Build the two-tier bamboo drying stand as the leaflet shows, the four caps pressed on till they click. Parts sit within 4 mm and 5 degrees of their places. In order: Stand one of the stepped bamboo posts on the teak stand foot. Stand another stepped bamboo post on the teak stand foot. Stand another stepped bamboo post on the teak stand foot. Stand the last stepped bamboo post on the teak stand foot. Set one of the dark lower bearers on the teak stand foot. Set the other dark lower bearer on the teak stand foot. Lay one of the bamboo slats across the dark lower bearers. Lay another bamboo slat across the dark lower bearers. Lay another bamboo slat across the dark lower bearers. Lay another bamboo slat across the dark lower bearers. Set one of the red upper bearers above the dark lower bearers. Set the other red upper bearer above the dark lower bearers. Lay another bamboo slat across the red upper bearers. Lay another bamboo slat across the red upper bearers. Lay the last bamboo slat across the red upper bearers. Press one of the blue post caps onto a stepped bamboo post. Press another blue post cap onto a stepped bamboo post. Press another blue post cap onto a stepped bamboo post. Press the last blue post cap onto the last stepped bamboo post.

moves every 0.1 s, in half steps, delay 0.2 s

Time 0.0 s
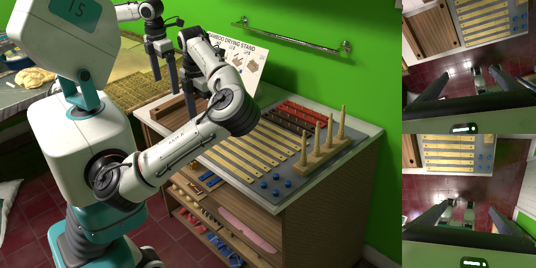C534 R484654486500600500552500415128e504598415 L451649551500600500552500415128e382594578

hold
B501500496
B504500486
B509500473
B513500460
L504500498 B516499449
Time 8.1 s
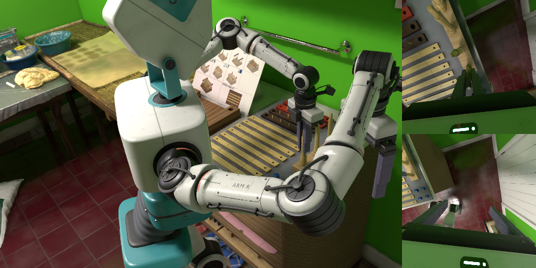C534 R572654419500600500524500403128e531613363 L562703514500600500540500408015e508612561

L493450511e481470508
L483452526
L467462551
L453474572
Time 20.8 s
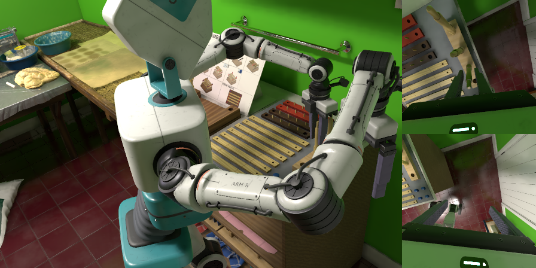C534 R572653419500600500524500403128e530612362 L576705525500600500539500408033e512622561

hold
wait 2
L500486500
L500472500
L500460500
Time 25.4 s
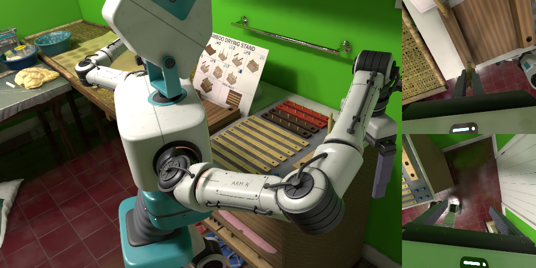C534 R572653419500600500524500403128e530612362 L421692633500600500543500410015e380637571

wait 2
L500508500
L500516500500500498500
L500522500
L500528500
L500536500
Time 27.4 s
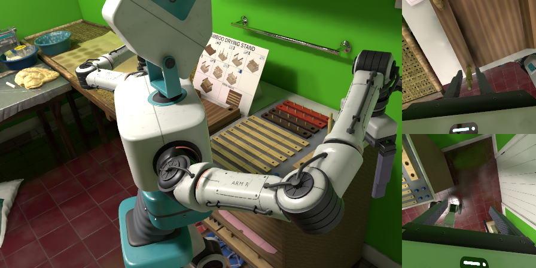C534 R572653419500600500524500403128e530612362 L421705633500600499543499410040e380639570

hold
L500488500
L500474500
L504462502
L510454505
L527450513500502500500e516494524
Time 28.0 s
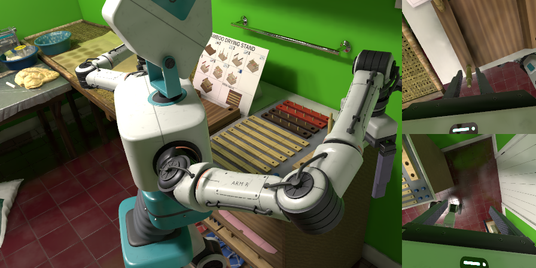C534 R572653419500600500525500403128e530612362 L421701633501600499543499410040e380638571

L547450517
L568454507e531472535
L583458490500500500497e531464533
L593468471
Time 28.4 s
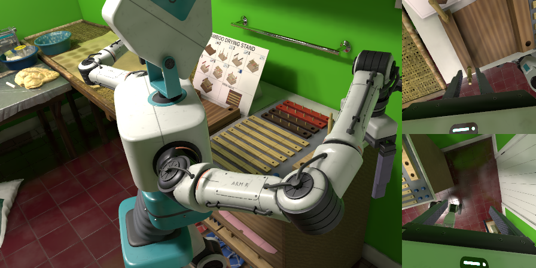C534 R572653419500600500524500403128e530612363 L429690636501600500543499409040e385634577

L595480457
L592492447
L592494443500502500500
L592494441
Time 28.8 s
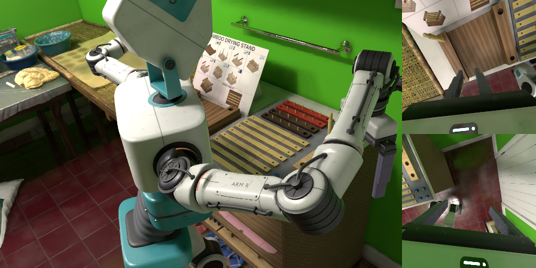C534 R572653419500600500525500403128e530612362 L449684628500600500542500409037e392631583

L593496439
L590496441
L590496441
L590496441
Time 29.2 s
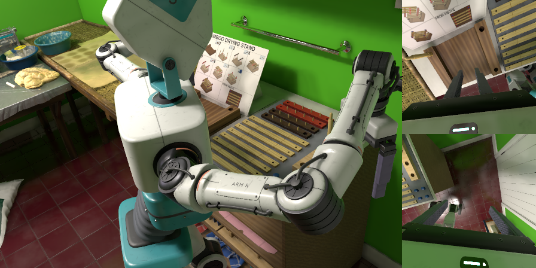C534 R572653419500600500524500403128e530612362 L469683615500600501542501409037e402631591

L590498441
L591498439498502498500
L591496439
L590496441
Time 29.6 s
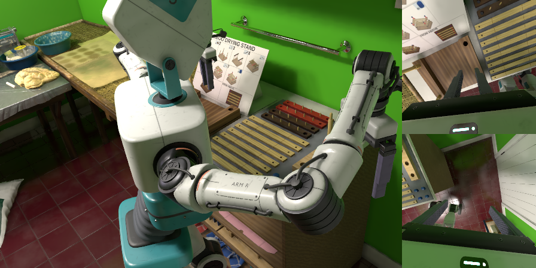C534 R572653419500600500525500403128e530612362 L489682602500600500542500409037e419634600

L590498443
L590498441e609514511
L592496441e610506503
L593496439500502500500
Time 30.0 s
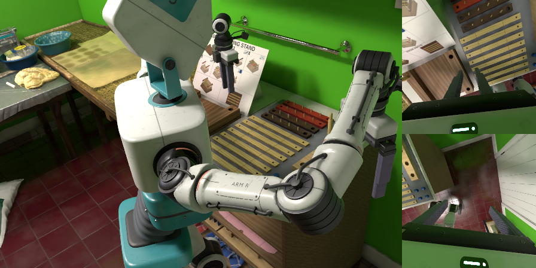C534 R572653419500600500525500403128e530612362 L509681588500600500541500409037e443638604

L591496439
L590498441e598490480
Re500500500 L590498441e587470472
L590496441e588470465
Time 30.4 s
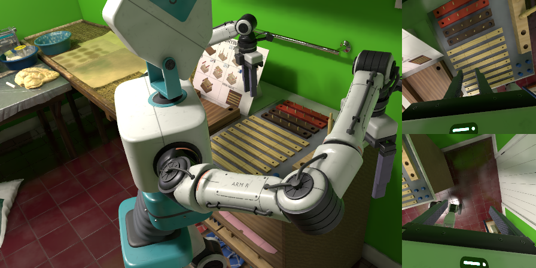C534 R572653419500600500524500403128e530612362 L529681575499600500540500409037e467638601

L590496441e589476457
L590496441e581472452
L590496441
L592498441500502498500
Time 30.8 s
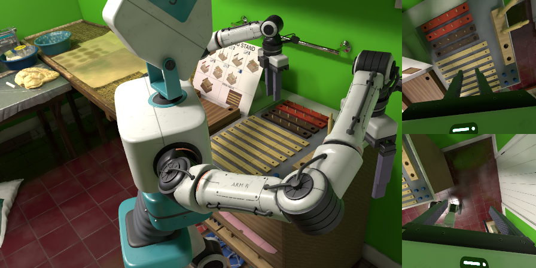C534 R572653419500600500525500403128e530612363 L549680562499600500540501409037e487632591

L592500441
L592500441
L590502443
L586506448
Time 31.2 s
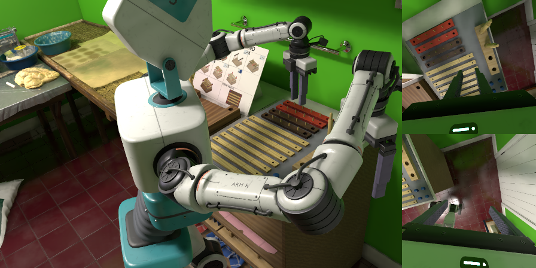C534 R572653419500600500525500403128e530612363 L569679548499600500540501408037e505629574

L575510455
L555510469500502496500
L534510483
L517506496
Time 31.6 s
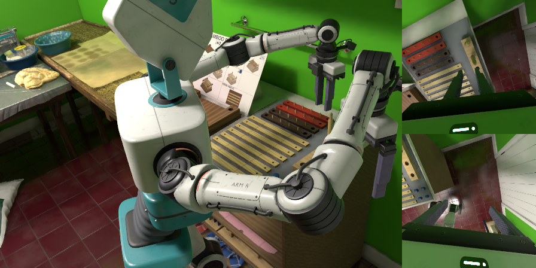C534 R572653419500600500525500403128e530612363 L586681537499600500540500408037e516628553

hold
hold
hold
hold
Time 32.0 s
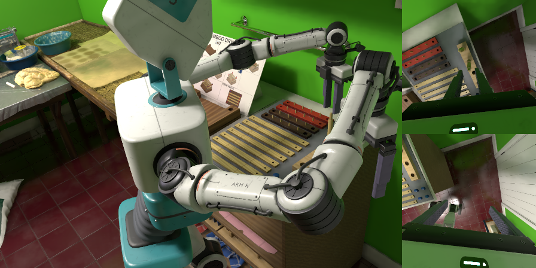C534 R572653419500600500525500403128e530612363 L589682536500600500539500408037e517628551

hold
hold
L500512500500500500497
L500526498
L500548500
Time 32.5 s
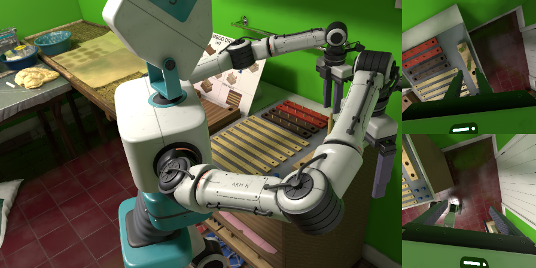C534 R572653419500600500525500403128e530612363 L589682536500600500539500408037e517629551

L500568502e501530512
L500578500e499534512
L500574498e501536508
L500556500e502528504
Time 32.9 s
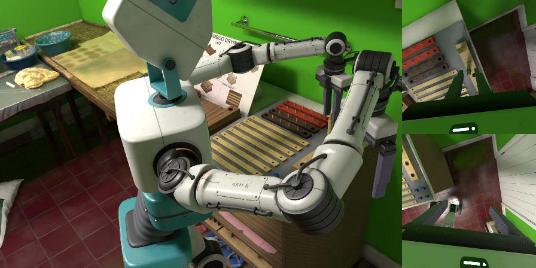C534 R572653419500600500525500403128e530612362 L589694536500600500539500408034e517635554

L500532502
L500516500
hold
hold
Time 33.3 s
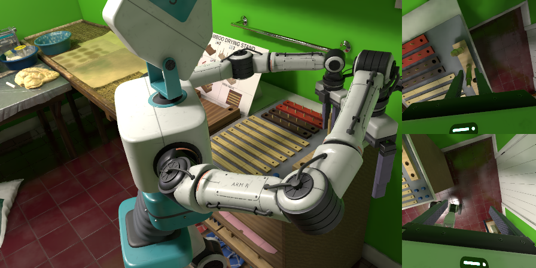C534 R572653419500600500525500403128e530612362 L589705536500600500539500408034e516639554

L500498500500500500466
hold
hold
hold
hold
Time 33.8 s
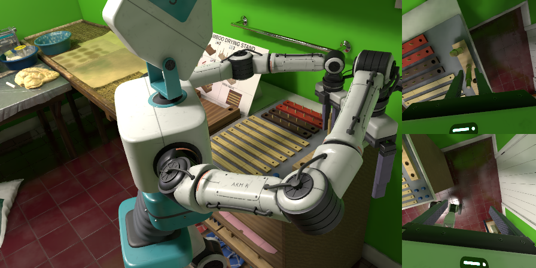C534 R572653419500600500524500403128e530612362 L589705535500600500539500408031e516639554

hold
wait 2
L500490500
L500476500
L500462500
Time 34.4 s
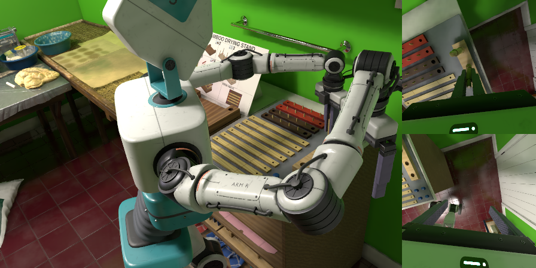C534 R572653419500600500525500403128e530612362 L589704535500600500539500408015e516639554

L498454502
L493450507
L482452518
L462462534
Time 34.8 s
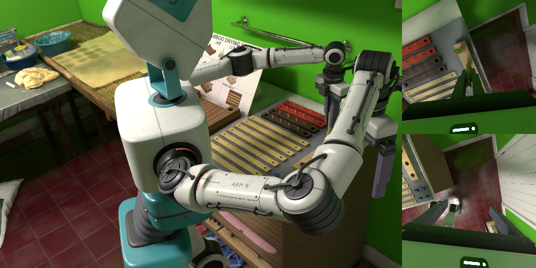C534 R572653419500600500525500403128e530612362 L589695536500600500539500408015e516635555

L443474553500498502500
L431484566e447496587
L425492569e439498586
L423496571e432502582
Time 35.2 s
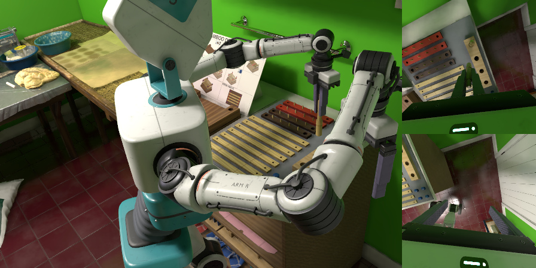C534 R572653419500600500525500403128e530612362 L578688547501600501540500408015e507633571

L422500573498498502500
L422500573
L422502573
L423502571
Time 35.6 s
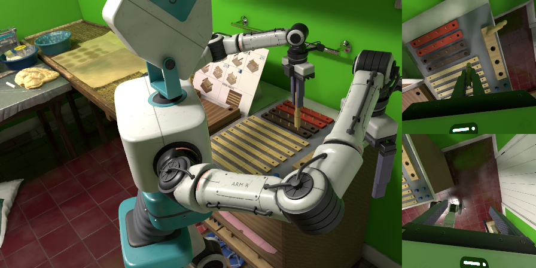C534 R572653419500600500525500403128e530612362 L561687563501600500541500409015e491634588

L423502571
L425500571500498502500
L425500571
L425502571
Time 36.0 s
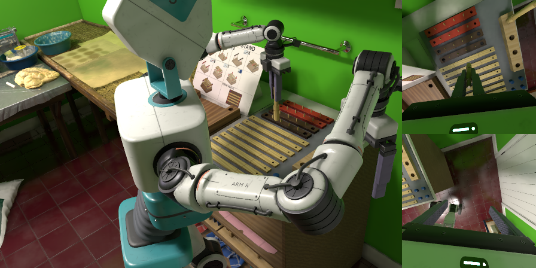C534 R572653419500600500525500403128e530612362 L544688579501600500541500409015e473636598

L422502573
L422502573
L425502571500498500500
L425506571
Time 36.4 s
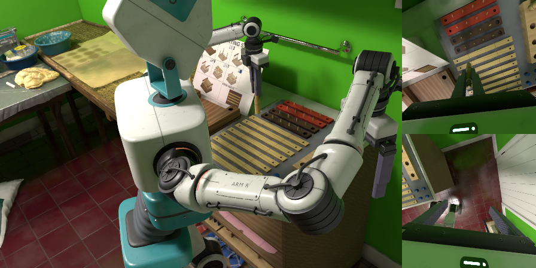C534 R572653419500600500525500403128e530612362 L527688595500600500541500409015e454637603

L427508571
L433510564502498502500
L442514555
L458514538
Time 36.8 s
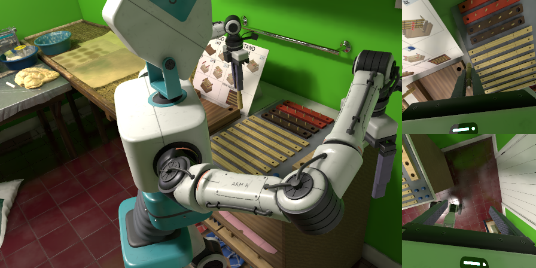C534 R572653419500600500525500403128e530612362 L511690610500600500543499410015e438637604

L476510524
L489504511
hold
L500500500
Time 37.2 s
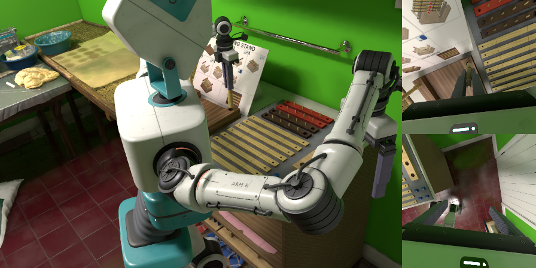C534 R572653419500600500524500403128e530612362 L505692616500600500543500410015e432637603

hold
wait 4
L500508500
L500518500
L500524500500500498500
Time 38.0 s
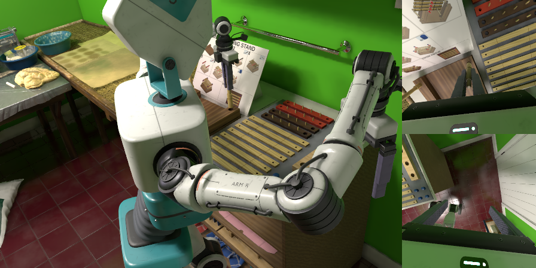C534 R572653419500600500525500403128e530612362 L505693616500600500543500410015e432637603

L500526500
L500534500
L500542500
L500536500
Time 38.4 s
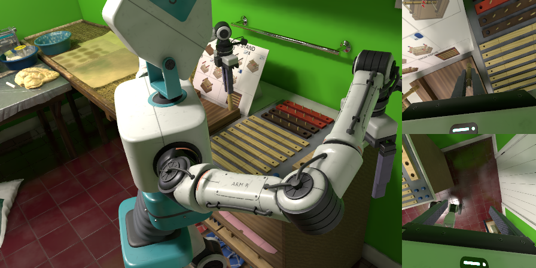C534 R572653419500600500525500403128e530612362 L505699616500600500543500410015e430637603

L500522500
L500510500
hold
hold
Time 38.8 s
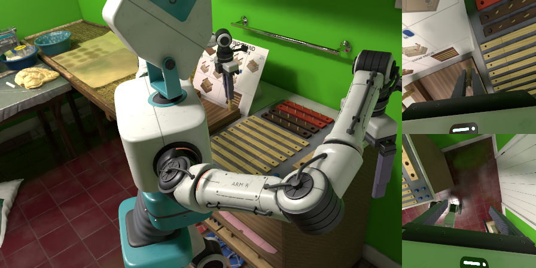C534 R572653419500600500525500403128e530612362 L505704616501600500543500410015e430638603

L500506500500500500525
hold
hold
hold
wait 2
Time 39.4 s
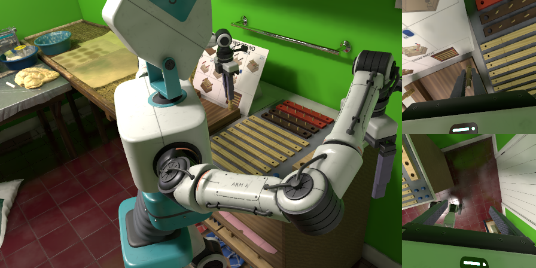C534 R572654419500600500524500403128e530612362 L505705616500600500543500410040e430638603

hold
hold
L502488500
L502474500
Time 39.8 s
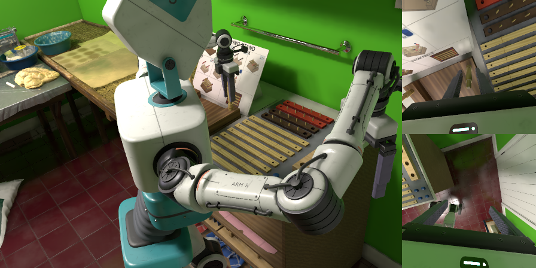C534 R572653419500600500524500403128e530612362 L505705616501600500543500410040e430638603

L504462502
L510454505
L525450511
L545448515500502500500
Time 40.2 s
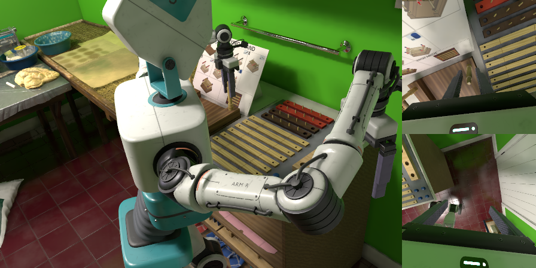C534 R572653419500600500525500403128e530612362 L506697616501600500543500410040e432637603

Re500500500 L564450504500504498500e566490505
L576458487500506496497
L584466466503506494500
L588480446503506494500
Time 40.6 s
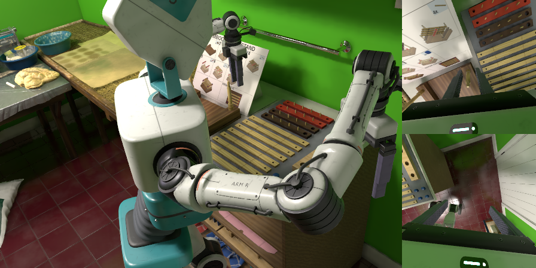C534 R572653419500600500525500403128e530612362 L519686617502600500541499409040e445636604

L589488436503508492500
L587492432501508492500
L585494430501508492500
L584496428501508492500
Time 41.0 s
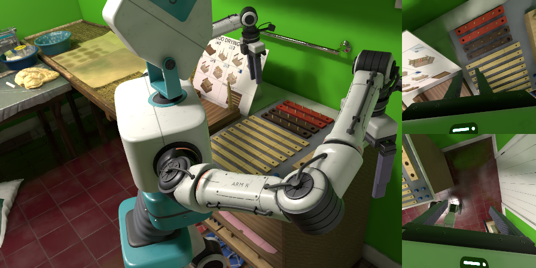C534 R572653419500600500525500403128e530612362 L538683603507600501535499407037e461635602

L584496428501508492500e569492477
L583496430501508492500e567490472
L583496430503508492500e570488467
L583496430503508492500e568494463
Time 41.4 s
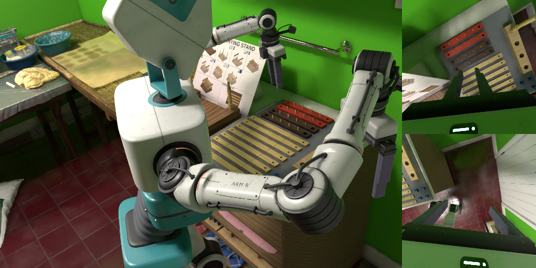C534 R572653419500600500524500403128e530612362 L557682588512599501530498405037e476634597

L584496428503508492500e571496457
L584496428501508492500e569496451
L583498430503508492500e568494444
L583496430503508492500e566492438
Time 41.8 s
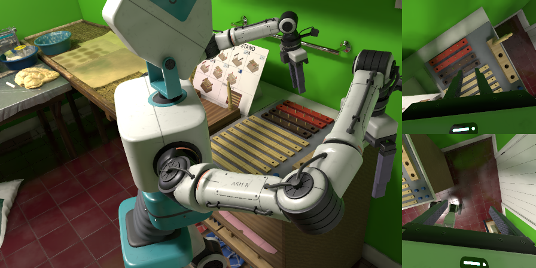C534 R572653419500600500524500403128e530612362 L575681572517599502524498403037e492632587

L583494430503508492500e565490430
L583498432503508492500e560492424
L579500437503506492500
L570500445503506492500
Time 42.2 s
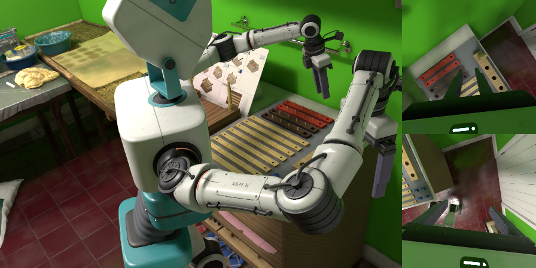C534 R572654419500600500524500403128e530612362 L593680556521598503518499402037e507630571

L550502463
L532504479502502496500
L517502492500502496500
hold
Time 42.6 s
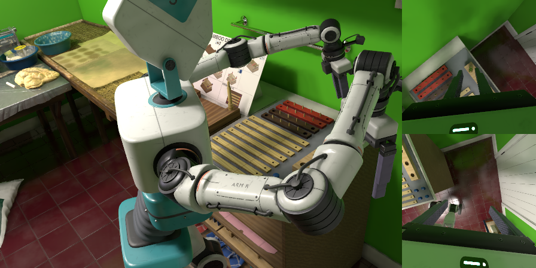C534 R572653419500600500525500403128e530612363 L605681547524597504515500401037e515629556

hold
hold
hold
hold
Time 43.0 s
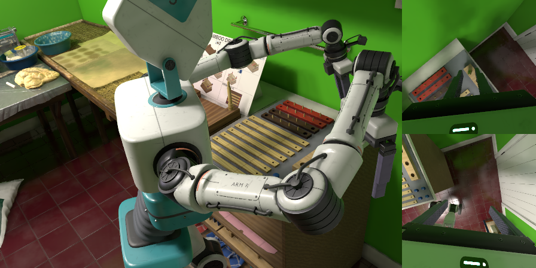C534 R572653419500600500525500403128e530612363 L605681547525597503514500401037e515630556

hold
L498512500500500500497
L498526500
L498548500
L500566500
L500578500
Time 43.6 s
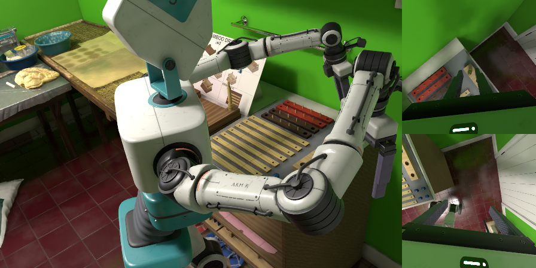C534 R572653419500600500525500403128e530612362 L605685547526597503514500401037e515633558

L500574502
L500556500e495524506
L500534500e500510502
L500514500
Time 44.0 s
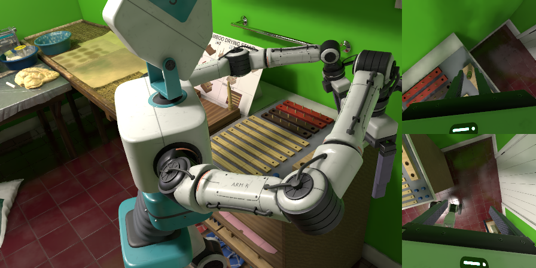C534 R572653419500600500525500403128e530612362 L605701547525597503514500401034e514640560

hold
hold
L498500500502500500466
hold
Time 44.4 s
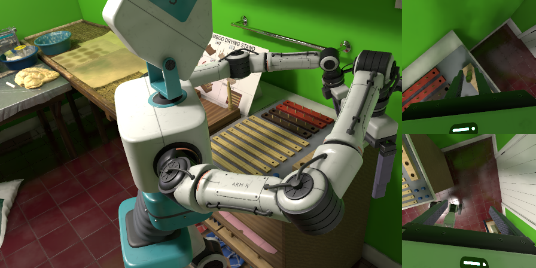C534 R572653419500600500524500403128e530612362 L605704547526597503514500401034e514641560

L500500498500500500500
hold
hold
L500500500
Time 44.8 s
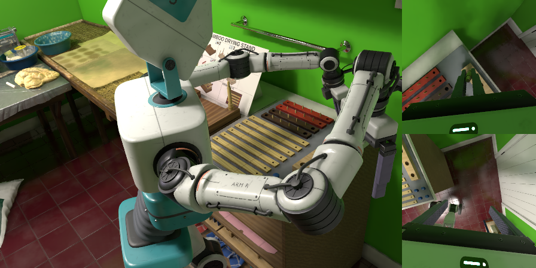C534 R572653419500600500525500403128e530612362 L605704547526597504514500401015e514641560

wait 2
L500488500
L500474500
L500460500
L498452500
L490450503500502500500
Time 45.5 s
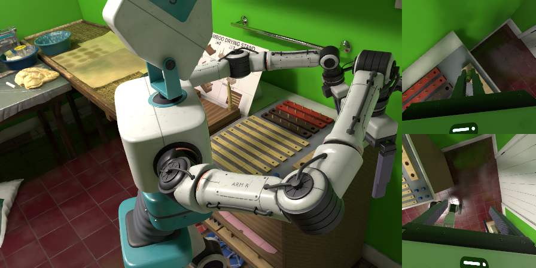C534 R572653419500600500525500403128e530612362 L605700547526597504514500401015e514639560

L477452506500504500500
L450462513500508502500
L424474519500512502500e448492581
L405486523500514502500e431498592
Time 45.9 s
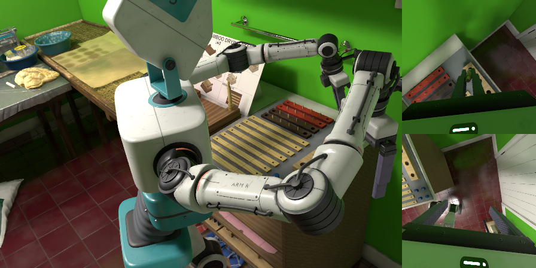C534 R572653419500600500525500403128e530612362 L601690547526597503512500401015e510635567

L397494524498516504500e425504585
L395498526498516504500
L395502526500516504500
L395502526500516504500
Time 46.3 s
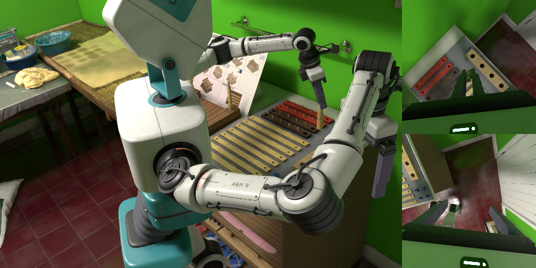C534 R572653419500600500525500403128e530612362 L581686553526597501501500400015e494635586

L395502524500516504500
L395502524500516504500
L393504526500516504500
L393502526498516504500
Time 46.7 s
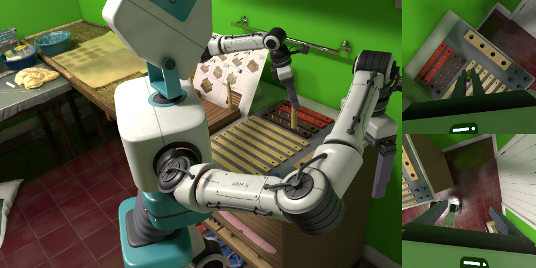C534 R572653419500600500525500403128e530612362 L558686558525597498489501401015e475637598

L395502524498518502500
L397502524500518502500
L395504524500516502500
L395502526500516502500
